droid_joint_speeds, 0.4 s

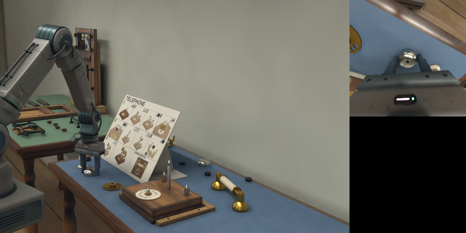R joints -7 42 7 110 -10 29 8, 524 108 14, -1 -1 -100, -25 97 0, 52. Torso joints 498. Base. Camera -472 -1145 606, 75 62 -23, 64 -77 2

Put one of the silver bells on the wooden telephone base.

[0.07, -0.15, 0.04, 0.01, 0.03, 0.13, -0.06, 0.61, 0.000, 0.000, 0.000, 0.000]
